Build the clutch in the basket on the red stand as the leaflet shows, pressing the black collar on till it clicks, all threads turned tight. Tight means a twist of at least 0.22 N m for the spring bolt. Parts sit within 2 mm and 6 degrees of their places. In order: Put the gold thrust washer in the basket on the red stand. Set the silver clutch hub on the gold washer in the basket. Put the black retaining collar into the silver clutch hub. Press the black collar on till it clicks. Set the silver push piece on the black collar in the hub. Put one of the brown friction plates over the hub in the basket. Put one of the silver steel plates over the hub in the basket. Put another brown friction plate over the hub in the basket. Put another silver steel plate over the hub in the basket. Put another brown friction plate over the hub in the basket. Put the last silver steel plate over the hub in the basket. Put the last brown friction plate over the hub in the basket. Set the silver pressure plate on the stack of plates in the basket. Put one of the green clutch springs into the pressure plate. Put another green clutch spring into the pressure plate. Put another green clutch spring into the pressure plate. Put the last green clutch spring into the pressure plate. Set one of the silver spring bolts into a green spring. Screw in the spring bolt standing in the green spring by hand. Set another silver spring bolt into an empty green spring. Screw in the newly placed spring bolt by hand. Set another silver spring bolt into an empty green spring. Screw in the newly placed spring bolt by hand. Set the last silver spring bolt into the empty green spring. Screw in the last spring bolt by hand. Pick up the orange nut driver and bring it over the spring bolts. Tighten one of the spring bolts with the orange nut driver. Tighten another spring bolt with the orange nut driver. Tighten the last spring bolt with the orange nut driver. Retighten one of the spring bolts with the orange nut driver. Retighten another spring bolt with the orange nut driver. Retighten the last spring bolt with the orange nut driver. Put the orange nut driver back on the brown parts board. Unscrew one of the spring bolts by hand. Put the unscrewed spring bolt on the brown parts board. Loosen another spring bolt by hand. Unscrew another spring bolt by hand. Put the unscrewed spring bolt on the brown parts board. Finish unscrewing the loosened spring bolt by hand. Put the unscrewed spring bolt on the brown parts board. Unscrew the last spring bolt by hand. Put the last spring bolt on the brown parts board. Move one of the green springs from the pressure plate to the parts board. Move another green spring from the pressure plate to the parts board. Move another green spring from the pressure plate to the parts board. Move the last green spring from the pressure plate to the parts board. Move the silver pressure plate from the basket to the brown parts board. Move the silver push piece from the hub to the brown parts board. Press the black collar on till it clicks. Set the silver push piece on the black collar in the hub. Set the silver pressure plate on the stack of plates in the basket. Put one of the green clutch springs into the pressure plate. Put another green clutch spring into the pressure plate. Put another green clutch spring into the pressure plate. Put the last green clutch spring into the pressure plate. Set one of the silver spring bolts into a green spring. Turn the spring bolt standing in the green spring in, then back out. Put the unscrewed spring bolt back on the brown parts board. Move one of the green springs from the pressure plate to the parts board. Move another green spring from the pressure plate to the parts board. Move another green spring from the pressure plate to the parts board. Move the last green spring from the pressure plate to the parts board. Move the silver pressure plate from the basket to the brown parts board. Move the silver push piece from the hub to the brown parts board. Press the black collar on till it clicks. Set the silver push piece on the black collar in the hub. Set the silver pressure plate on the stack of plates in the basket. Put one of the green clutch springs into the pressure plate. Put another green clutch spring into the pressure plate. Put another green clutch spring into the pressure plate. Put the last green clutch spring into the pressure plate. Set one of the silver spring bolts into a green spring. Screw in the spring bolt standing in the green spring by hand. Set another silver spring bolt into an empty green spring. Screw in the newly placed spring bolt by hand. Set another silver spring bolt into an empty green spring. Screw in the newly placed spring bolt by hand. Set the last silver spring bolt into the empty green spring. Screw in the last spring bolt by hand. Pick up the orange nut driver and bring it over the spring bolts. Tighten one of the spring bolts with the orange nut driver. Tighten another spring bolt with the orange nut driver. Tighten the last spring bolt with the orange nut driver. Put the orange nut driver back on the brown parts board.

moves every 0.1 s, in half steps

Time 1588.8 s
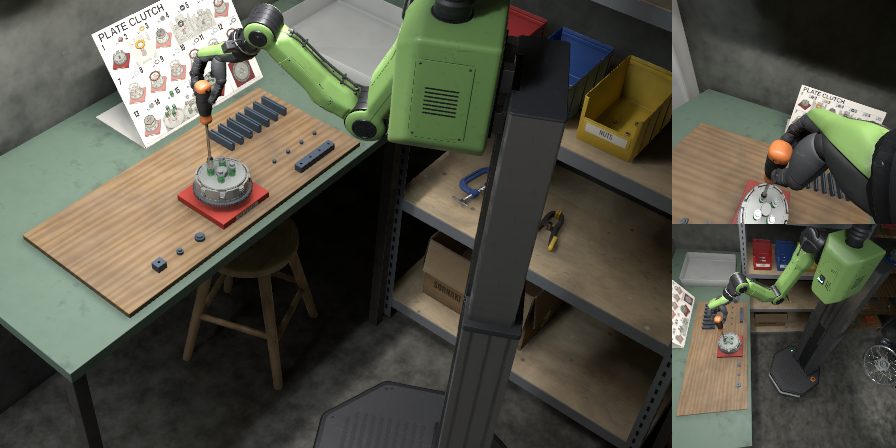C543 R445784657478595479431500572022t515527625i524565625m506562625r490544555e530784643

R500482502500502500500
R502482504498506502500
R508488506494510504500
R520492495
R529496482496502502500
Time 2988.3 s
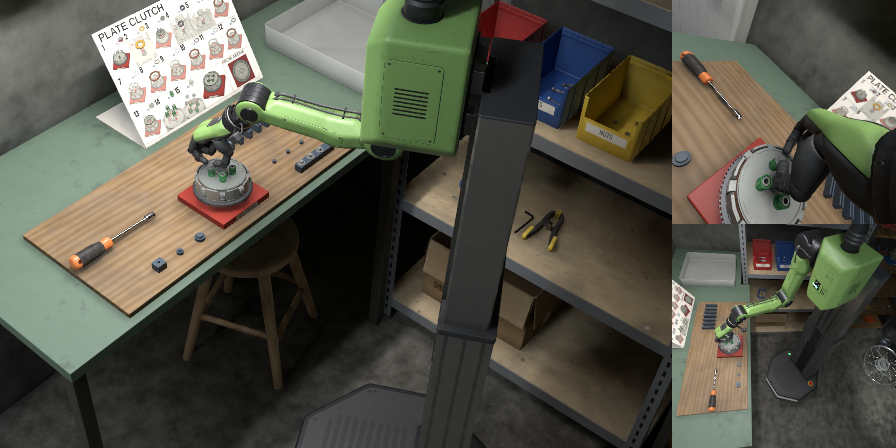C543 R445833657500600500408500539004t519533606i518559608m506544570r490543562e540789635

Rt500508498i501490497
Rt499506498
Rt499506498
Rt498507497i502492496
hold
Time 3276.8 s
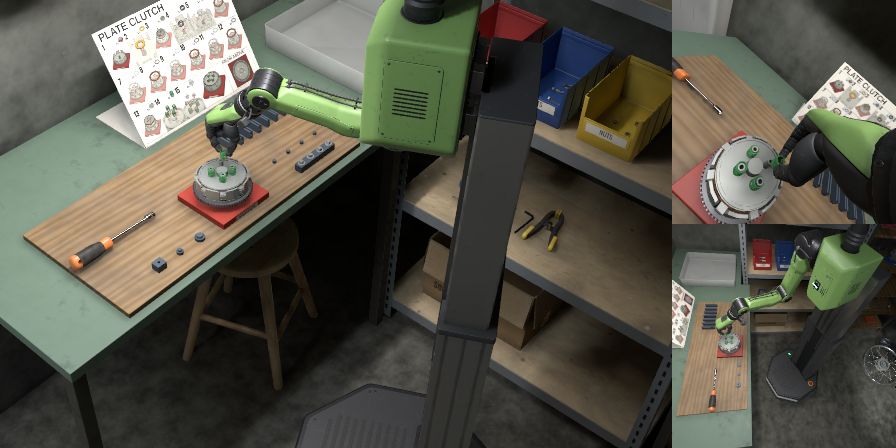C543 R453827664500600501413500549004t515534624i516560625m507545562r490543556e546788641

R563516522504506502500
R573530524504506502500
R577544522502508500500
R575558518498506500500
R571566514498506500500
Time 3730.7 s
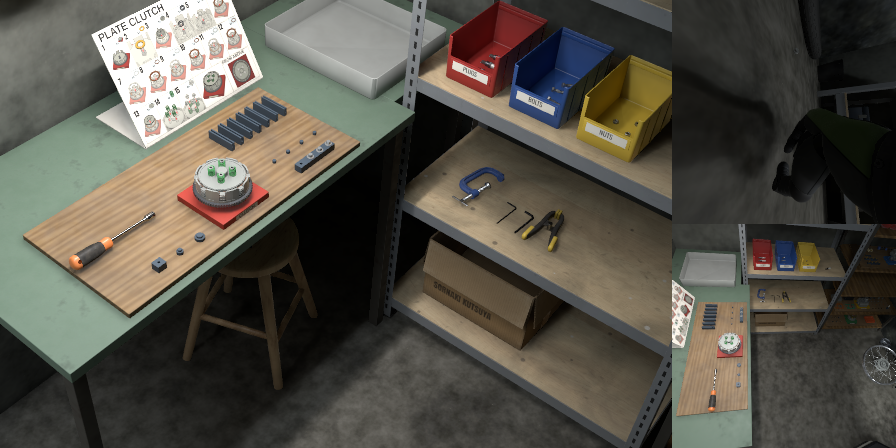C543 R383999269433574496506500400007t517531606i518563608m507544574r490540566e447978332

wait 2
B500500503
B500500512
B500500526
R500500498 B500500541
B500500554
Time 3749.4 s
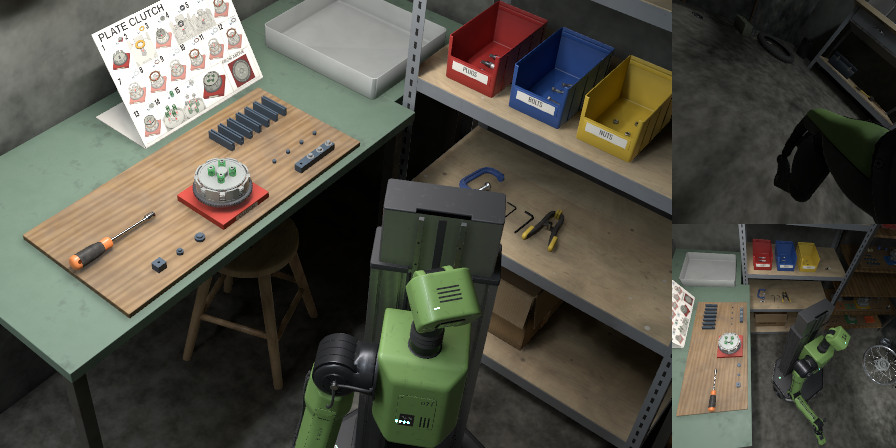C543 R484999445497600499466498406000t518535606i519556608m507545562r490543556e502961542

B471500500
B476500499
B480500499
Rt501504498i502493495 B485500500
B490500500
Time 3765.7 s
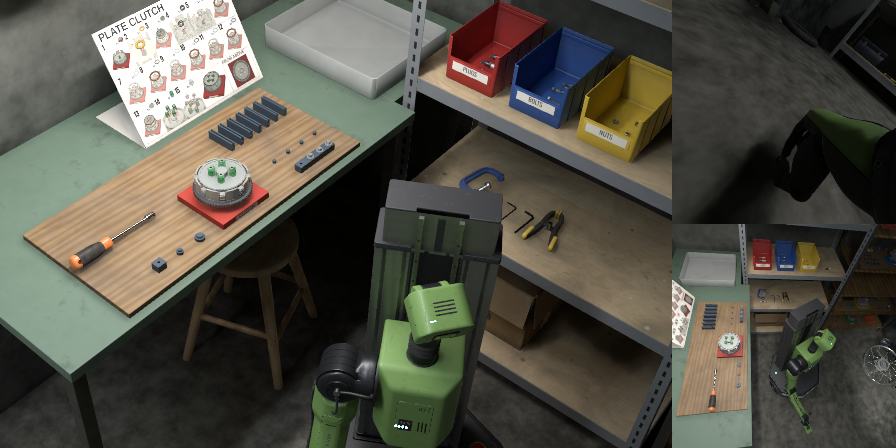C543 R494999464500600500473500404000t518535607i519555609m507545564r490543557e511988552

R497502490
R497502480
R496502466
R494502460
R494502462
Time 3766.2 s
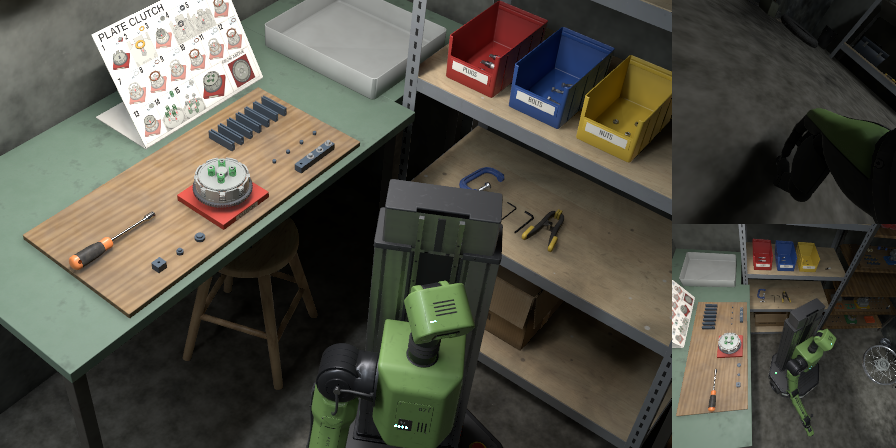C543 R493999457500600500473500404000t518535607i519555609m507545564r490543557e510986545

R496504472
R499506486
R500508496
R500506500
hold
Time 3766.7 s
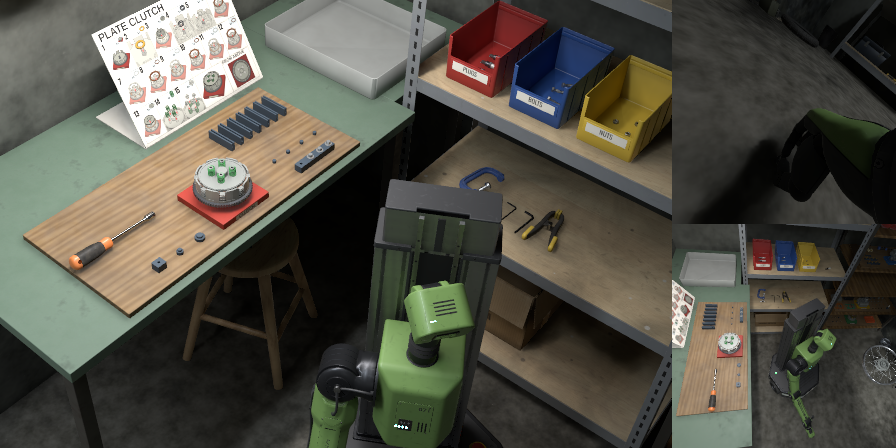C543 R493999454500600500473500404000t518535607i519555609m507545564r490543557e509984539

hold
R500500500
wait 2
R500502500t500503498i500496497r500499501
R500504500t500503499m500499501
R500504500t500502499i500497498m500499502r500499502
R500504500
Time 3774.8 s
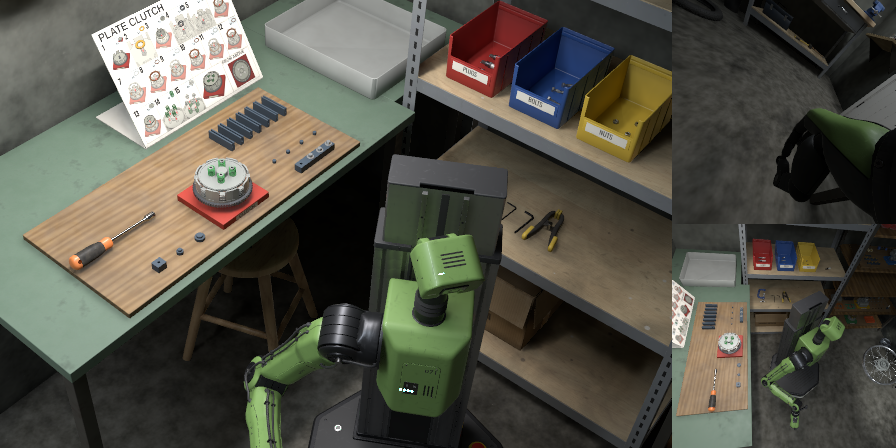C543 R465985501500600500425499434000t518535607i519555608m507544567r490541559e477942592

R500452500e500454500
R498450500e498452500
R498450500e498452500
R500452500e500454500
R500454500e500454500
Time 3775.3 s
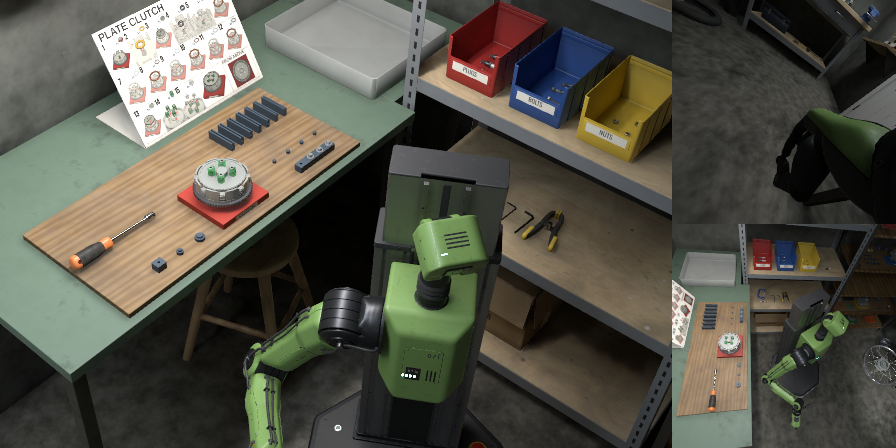C543 R465973501500600500425499434000t518535607i519555608m507544567r490541559e477929592

R500452500e500454500
R500450500e498452500
R500448500e498452500
R498450500e498452500
R498454500e500454500
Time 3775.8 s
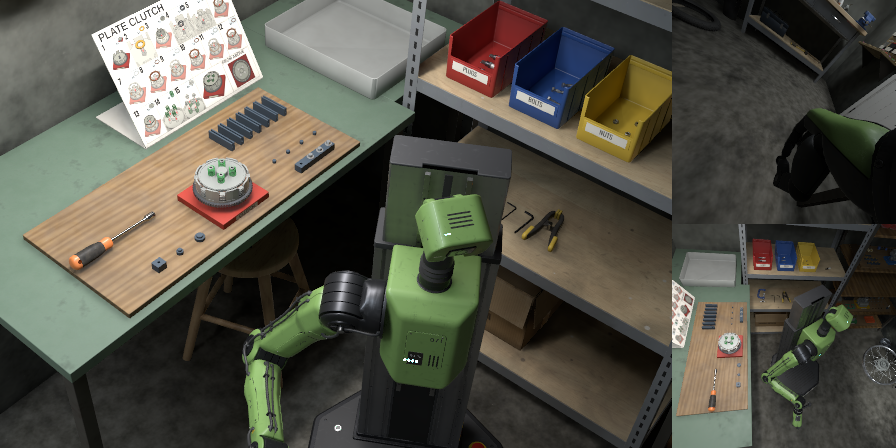C543 R465960501499600500425499434000t518535607i519555608m507544567r490541559e477917592

R500456500e500454500
R500450500e500454500
R500448500e498452500
R500452500e498452500
R500452500e500454500
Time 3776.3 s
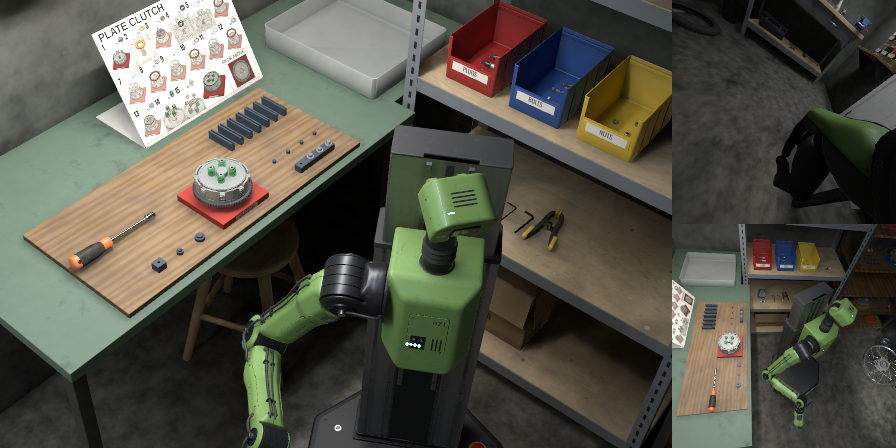C543 R465948501500600500425499434000t518535607i519555608m507544567r490541559e477904592

R500450502e498452500
R500450500e498452500
R498454500e500454500
R498454500e500454500
R500450500e500454500
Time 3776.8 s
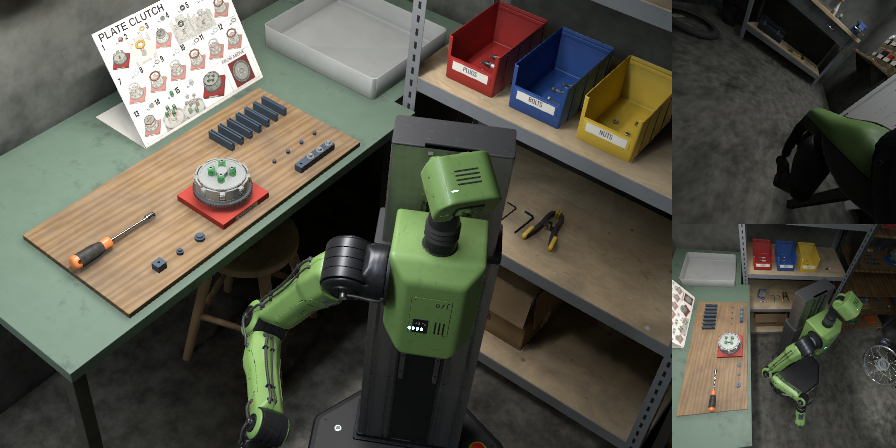C543 R465935501500600500425499434000t518535607i519555608m507544567r490541559e477892592

R500450500e500454500
R500452500e500454500
R500458500e502454500
R500462500e504456500
R500468500e502464500
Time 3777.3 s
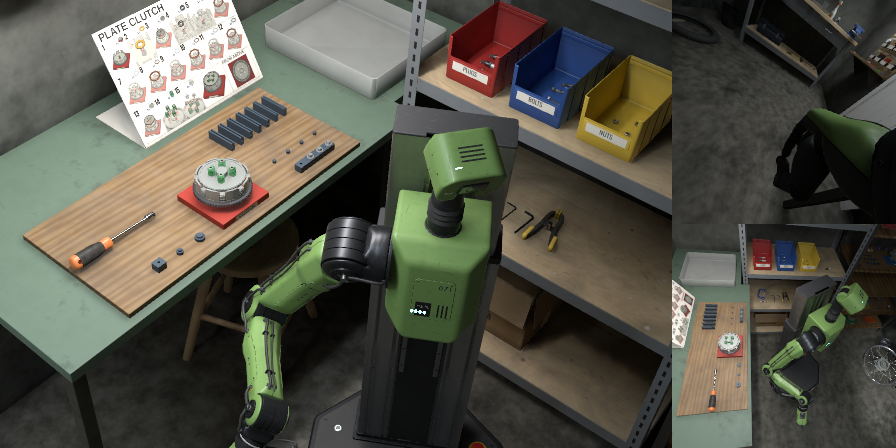C543 R465924501500600500425500434000t518535607i519555608m507544567r490541559e478880592

R500476500e500474500
R500484500e500484500
R500490500
hold
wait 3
R500496500
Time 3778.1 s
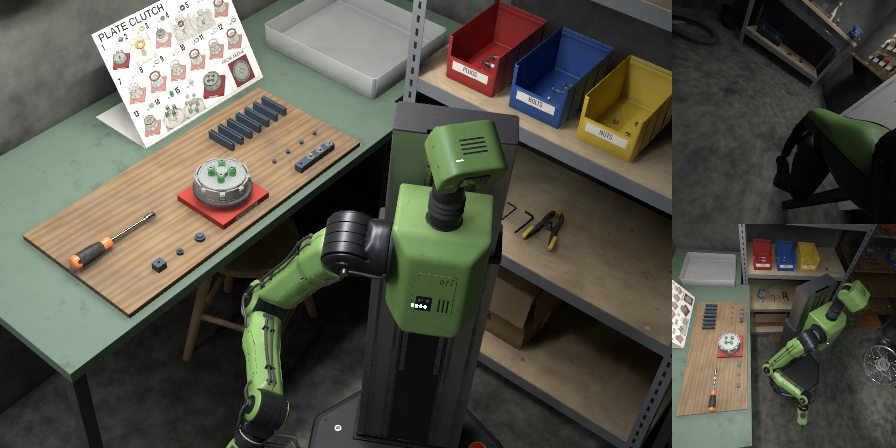C543 R465922501500600500425500434000t518535607i519555608m507544567r490541559e478876592

R500490500e500492500
R500482500e500482500
R500476500e500476500
R500470500e500472500
R500464500e500464500
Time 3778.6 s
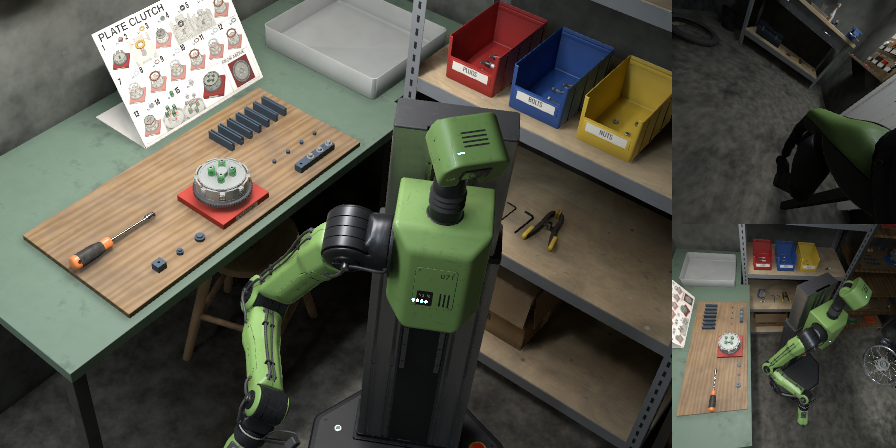C543 R465917501500600500425500434000t518535607i519555608m507544567r490541559e478871592

R500456500e500458500
R500452500e500454500
R500446500e498452498
R500440500e496452498
R500442500e496452498
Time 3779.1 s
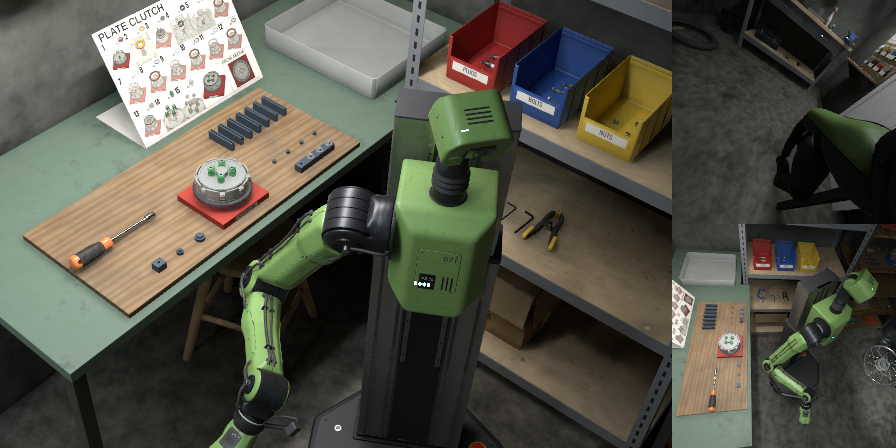C543 R465904501500600500425500434000t518535607i519555608m507544567r490541559e478859592

R500448500e498452500
R500450500e500454500
R500452500e500454500
R500454500e500454500
R498454500e500454500
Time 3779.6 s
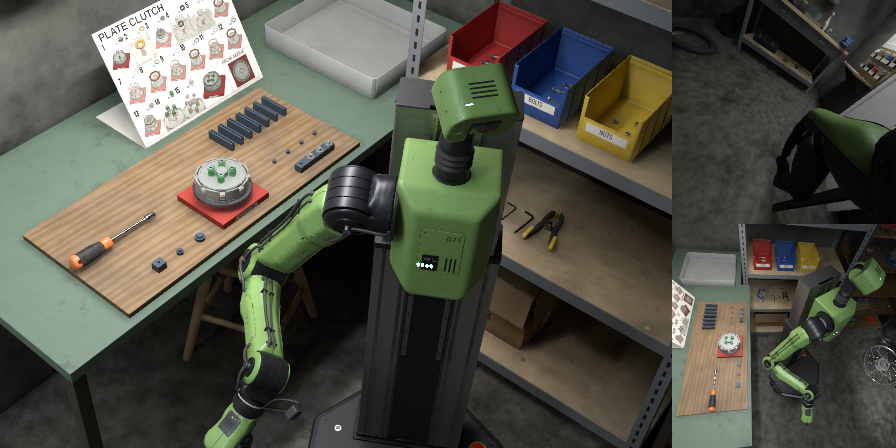C543 R465891501500600500425499434000t518535607i519555608m507544567r490541559e477846592

R498452500e500454500
R500452500e500454500
R500450500e500454500
R500450500e498452500
R500450500e498452500
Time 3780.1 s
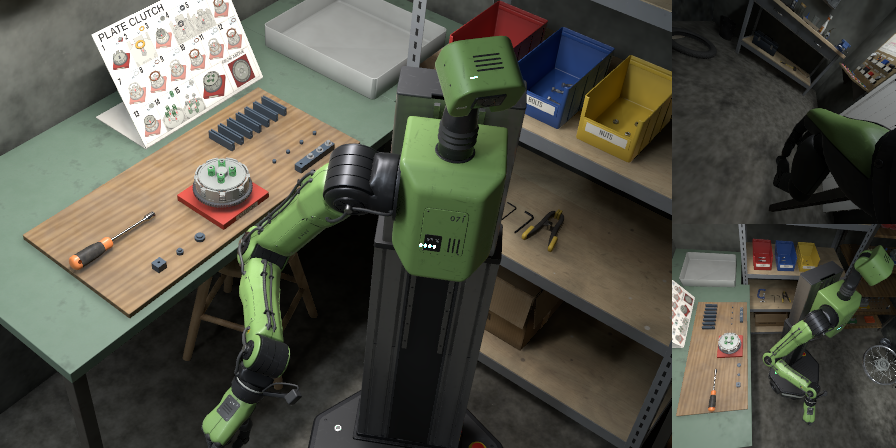C543 R465878501500600500425499434000t518535607i519555608m507544567r490541559e477834592

R500450500e498452500
R500450500e498452500
R500452500e500454500
R500452500e500454500
R500452500e498452500
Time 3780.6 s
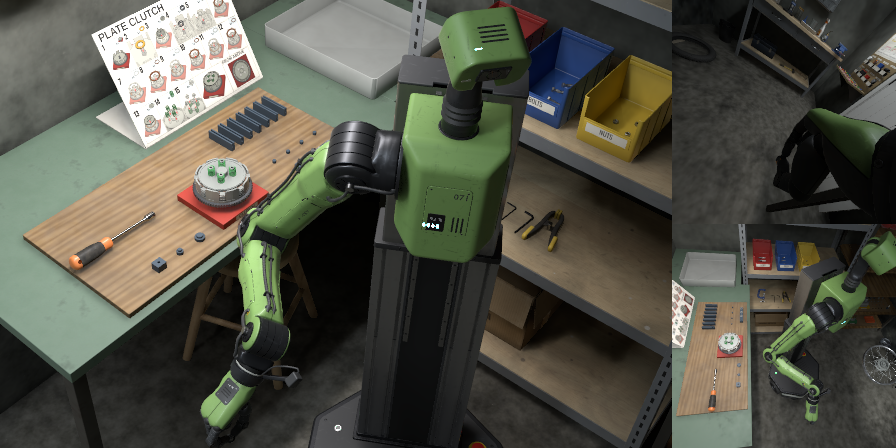C543 R465866501500600500425499434000t518535607i519555608m507544567r490541559e478821592

R498450500e498452500
R498450500e498452500
R500452500e500454500
R500452500e500454500
R500454500e500454500
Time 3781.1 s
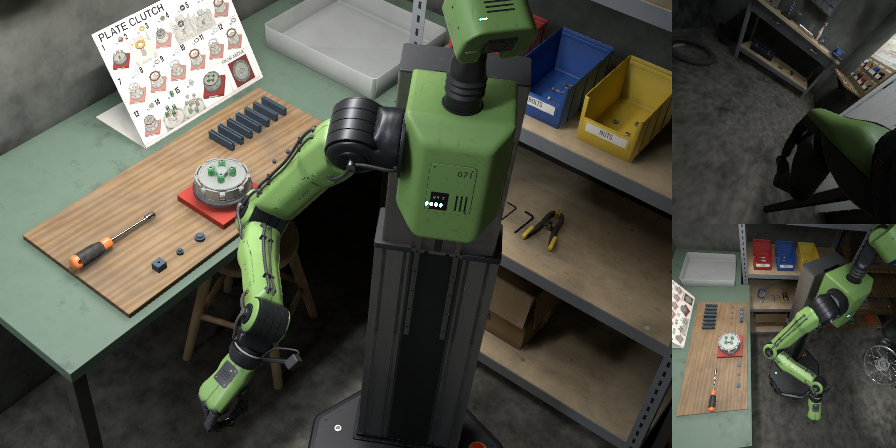C543 R465854501500600500425499434000t518535607i519555608m507544567r490541559e477809592

R500450500e498452500
R500450502e498452500
R500450502e498452500
R500452500e500454500
R500450500e500454498
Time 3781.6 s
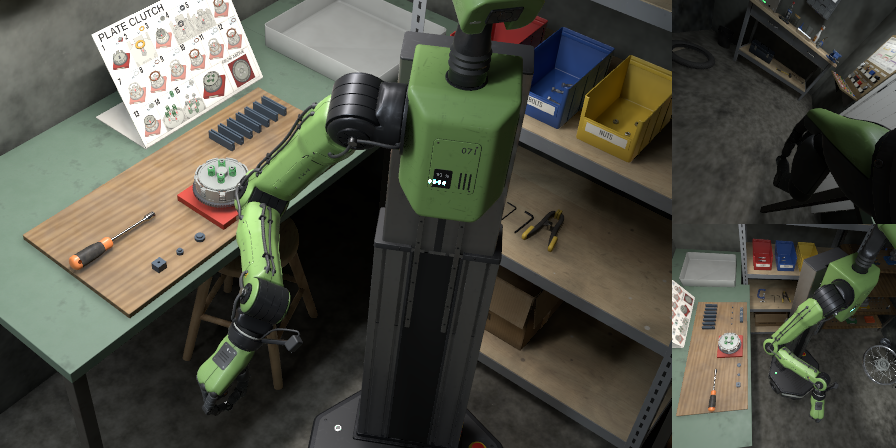C543 R465841501500600500425499434000t518535607i519555608m507544567r490541559e477796592

R500452500e500454498
R500452500e500454500
R500452500e500454500
R500452500e500454500
R500458500e502454500
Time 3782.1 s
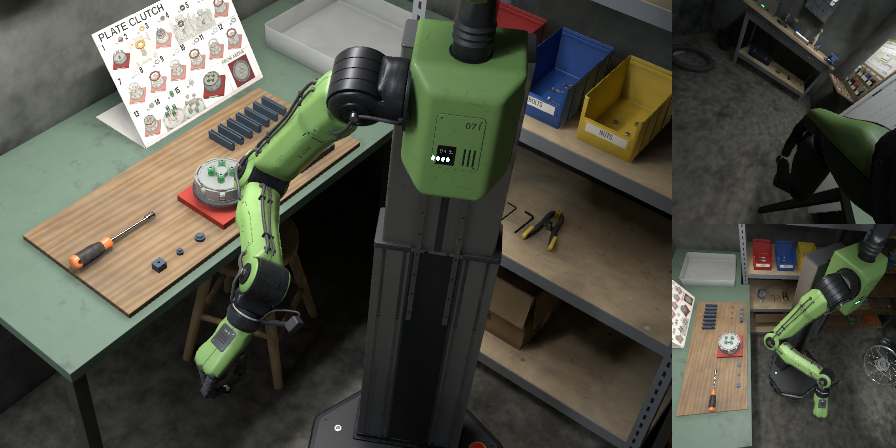C543 R465829501500600500425499434000t518535607i519555608m507544567r490541559e478784592

R498466500e504458500
R500472500e502468500
R500478500e500478500
R500486500
hold
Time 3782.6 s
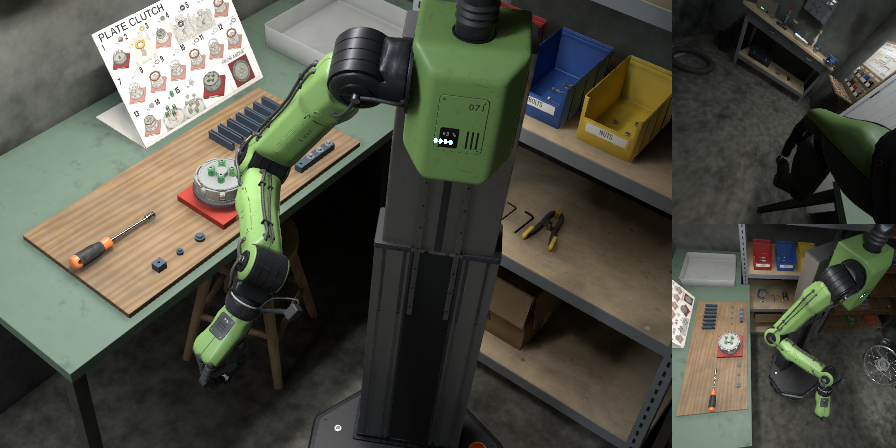C543 R465822501500600500425500434000t518535607i519555608m507544567r490541559e478776592

hold
hold
hold
B500500497
B500500492
B500500484
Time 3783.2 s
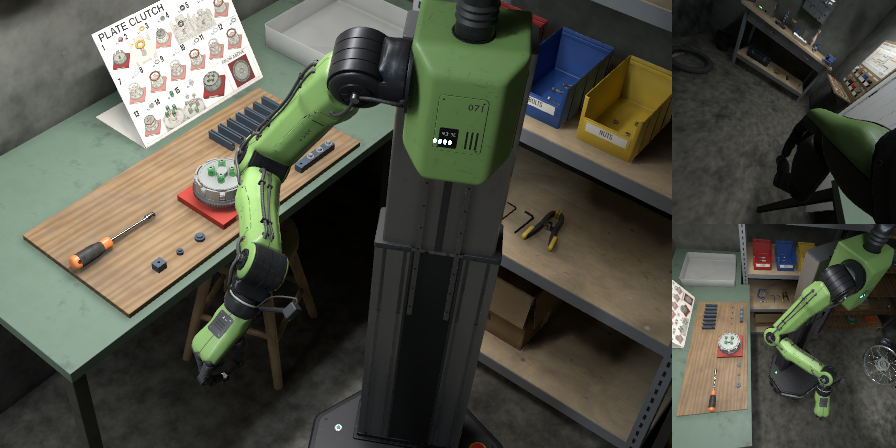C543 R464822502500600500424500435000t518535607i519555608m507544567r490541559e478776593

B500500477
B500500470
B500500464
R500500502 B500500457
B500500451
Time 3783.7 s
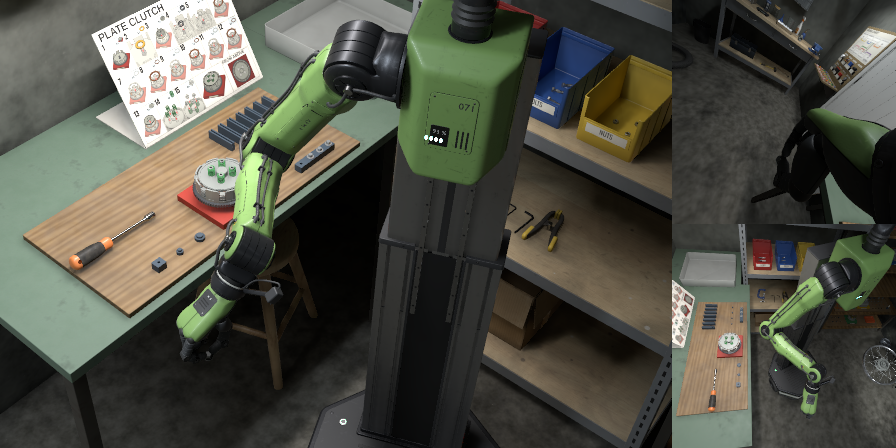C543 R455822515500600500417500445000t518535607i519555608m507544567r490541559e480776602

B500500445
B500500440
R500498502 B500500435
B500500431
B500500427
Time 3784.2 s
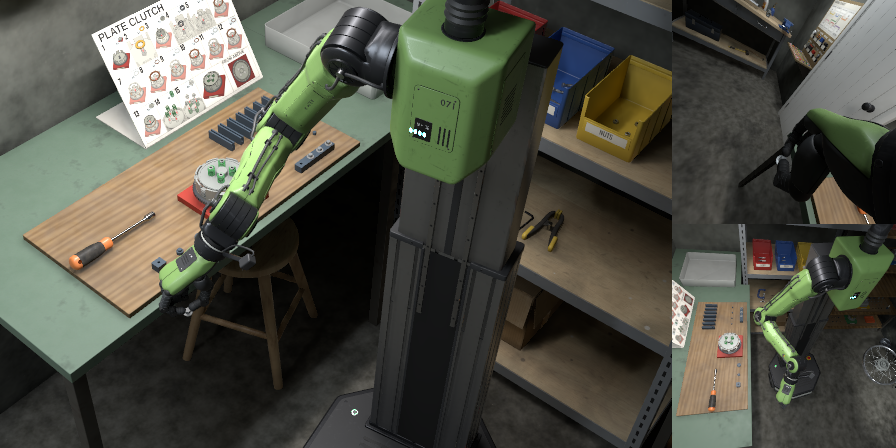C543 R443822542500600500406500465000t518535607i519555608m507544567r490541559e487776621

R500500500500500500500 B500500423
B500500419
B500500416
B500500414
R500498502 B500500412
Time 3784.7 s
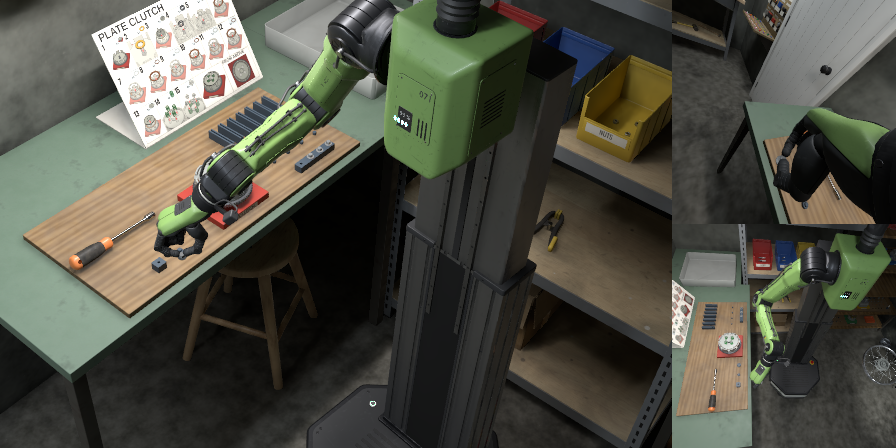C543 R438822579500600500400500494000t518535607i519555608m507544567r490541559e502776641

B500500411
B500500410
B500500410
B500500410
B500500411
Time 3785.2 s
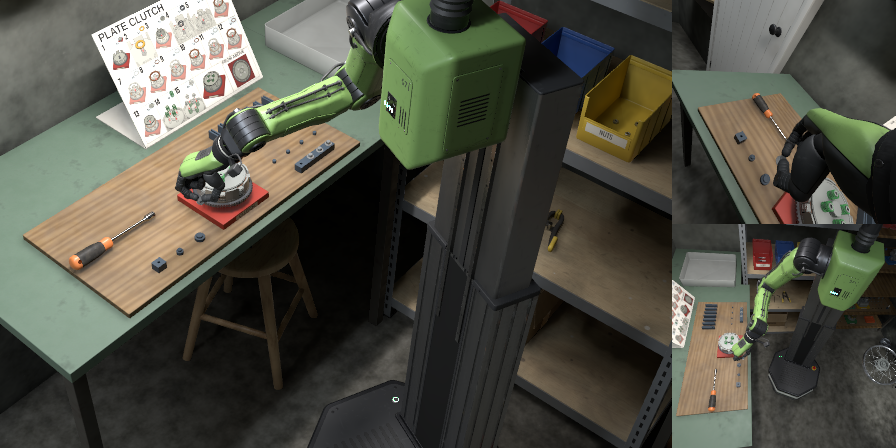C543 R445822619500600500403500526000t518535607i519555608m507544567r490541559e525776658

B500500412
B500500414
B500500417
B500500421
B500500424
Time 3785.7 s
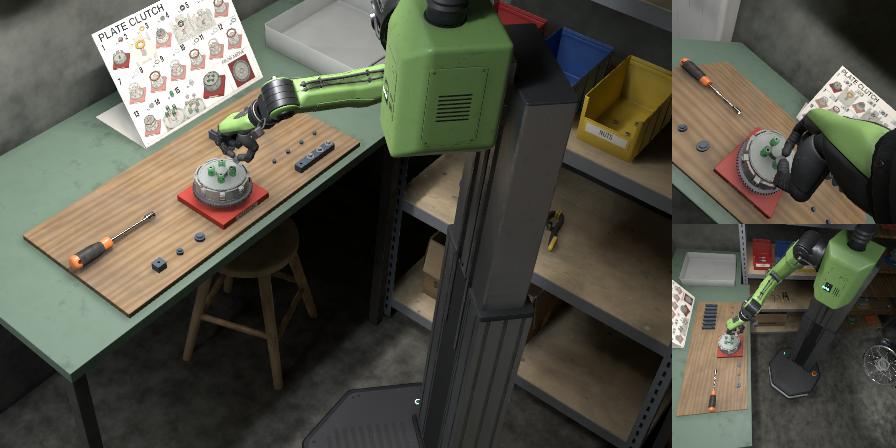C543 R462822653499600500415500553000t518535607i519555608m507544567r490541559e551776666

B500500428
B500500432
R500500498 B500500438
B500500443
R498498498 B500500449
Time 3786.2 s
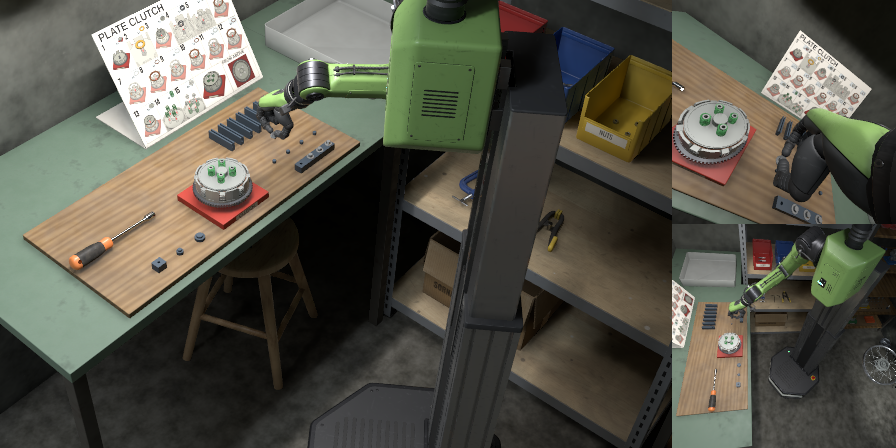C543 R481822674500600500430500571000t518535607i519555608m507544567r490541559e572776667

B500500454
B500500461
B500500467
B500500474
B500500481
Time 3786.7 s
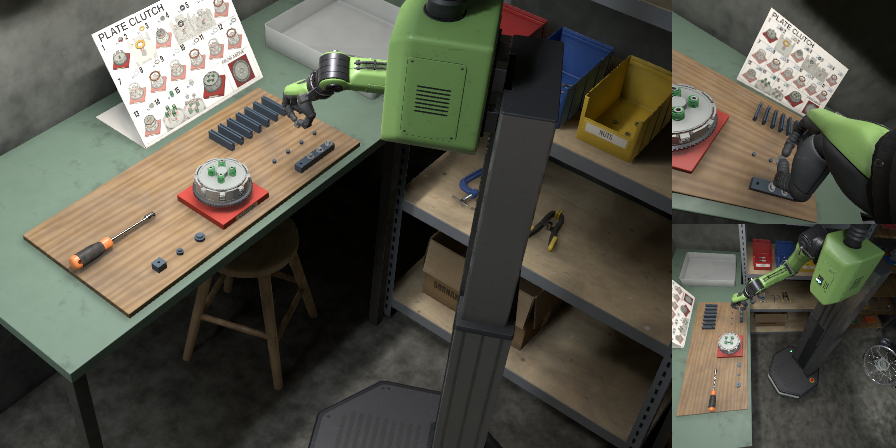C543 R494822684500600500439500579000t518535607i519555608m507544567r490541559e583776665

R498500498 B500500488
B500500494
hold
hold
R496512500500498500500
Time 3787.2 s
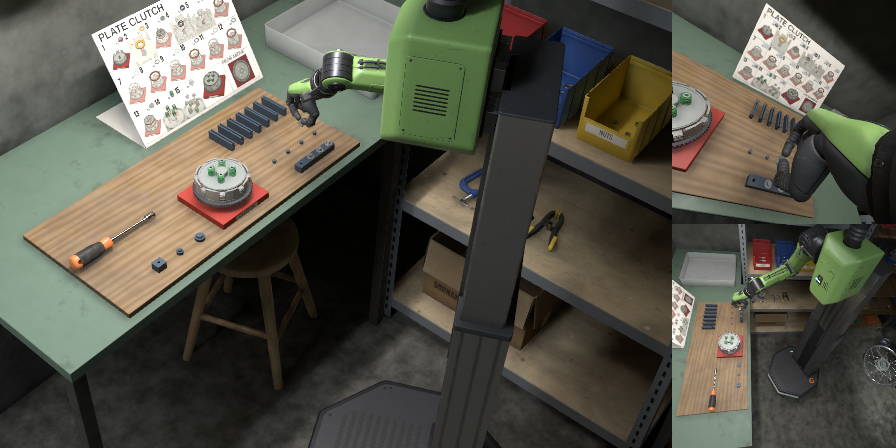C543 R495822685500600500440500580000t518535607i519555608m507544567r490541559e585776664

R494526500500494500500
R488546499500488500500
R482562499500482500500
R482572495500480500500
R484570493500480500500
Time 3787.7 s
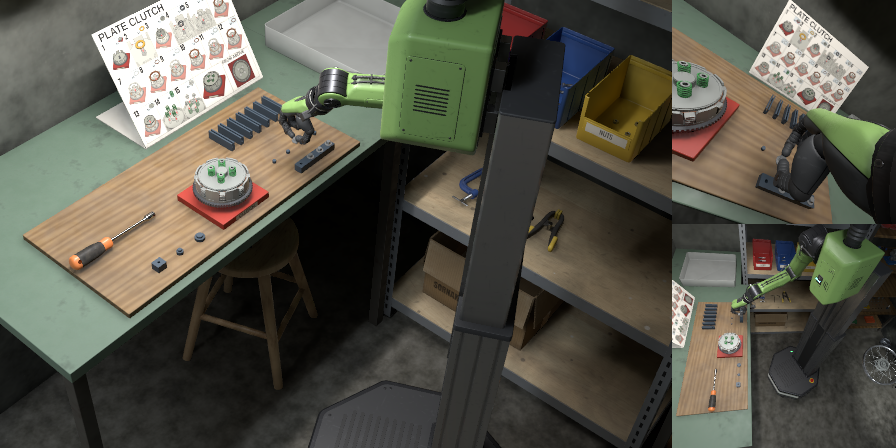C543 R491836684500600500430500572000t518535607i519555608m507544567r490541559e583780658

R490554493500486500500
R494536494500490500500
R498518496
hold
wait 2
R502500502
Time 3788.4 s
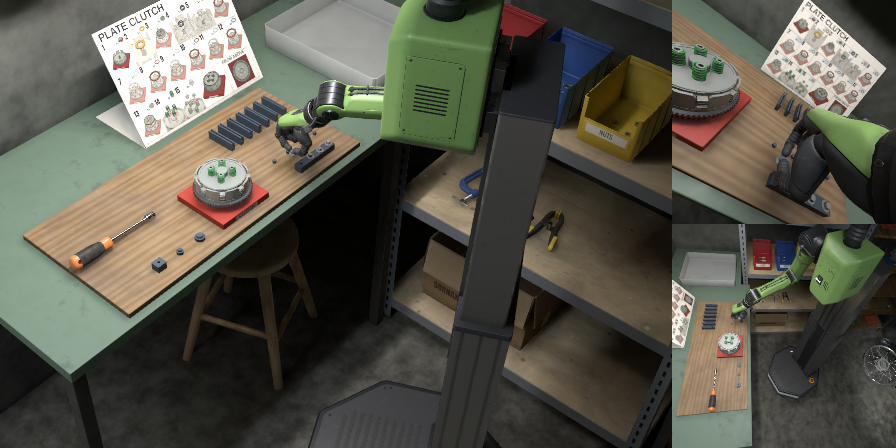C543 R490843683500600500426500567000t518535607i519555608m507544567r490541559e580782655

hold
R500500500
hold
R500500500
R506504504
R516508507500502500500
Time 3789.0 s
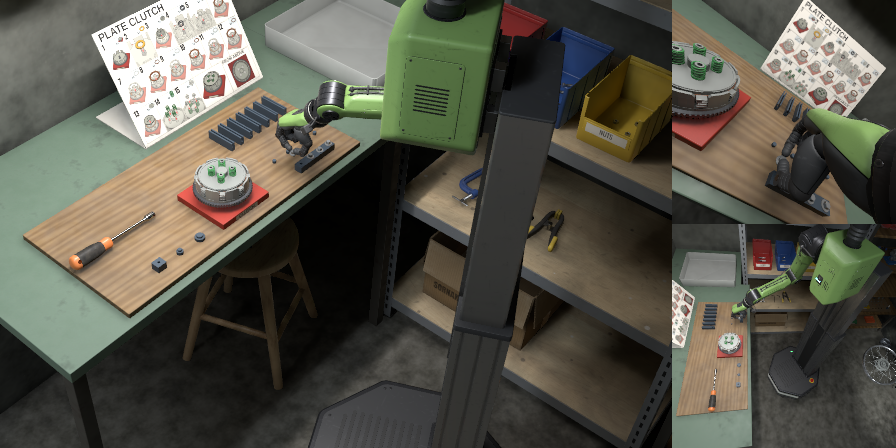C543 R490843683500600500426500567000t518535607i519555608m507544567r490541559e581782655

R527512513
R531516514500502502500
R529514514500502502500
R523510511500502500500
R512506505
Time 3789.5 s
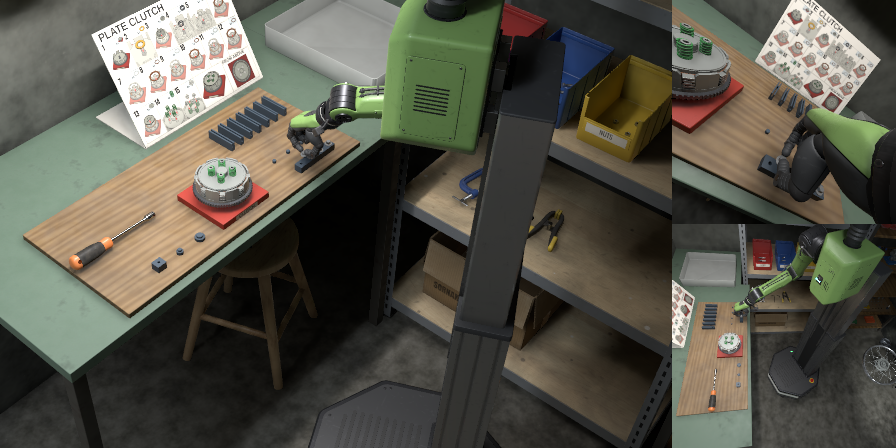C543 R497847687500600500427500569000t518535607i519555608m507544567r490541559e586779657

R504502502
hold
hold
hold
R498502500502496502500
R496502498504492504500
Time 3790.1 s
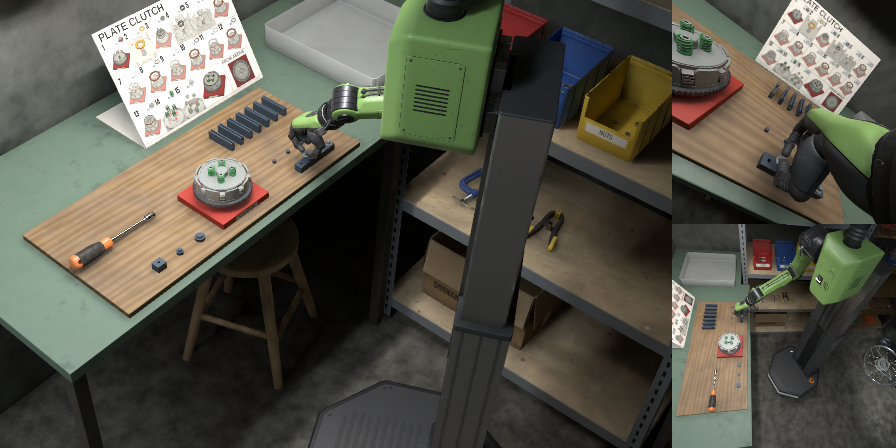C543 R497847687499600501426499567000t518535607i519555608m507544567r490541559e587779658

R496504498506486504500
R496504496508482506500
R496506496508480506500
R498506496508480506500
R496504496508480506500
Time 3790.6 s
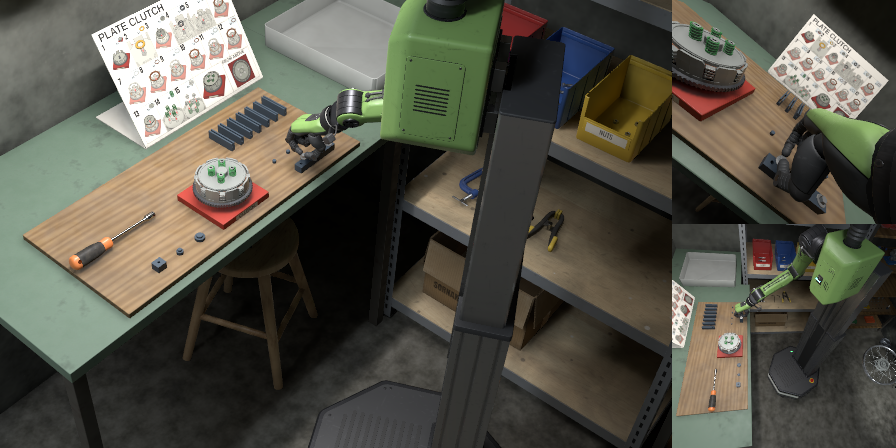C543 R496848686494600507416491554000t518535607i519555608m507544567r490541559e588778657

R496504496508480508500
R496502496510480507500
R498502496510480507500
R500502496510482507500
R500502494510482507500
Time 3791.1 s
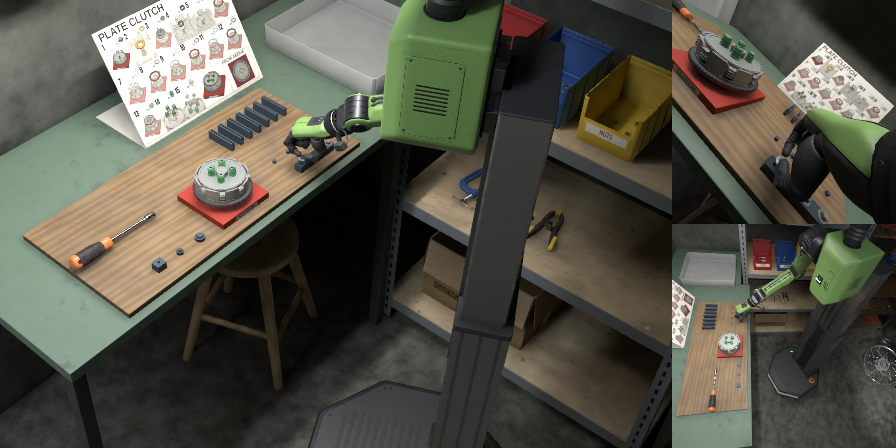C543 R495849686486598514409481538000t518535607i519555608m507544567r490541559e590778657

R498500494510482507500
R498500494510484507500
R500504496506488506500
R502506498504494502500
R502506498502498500500
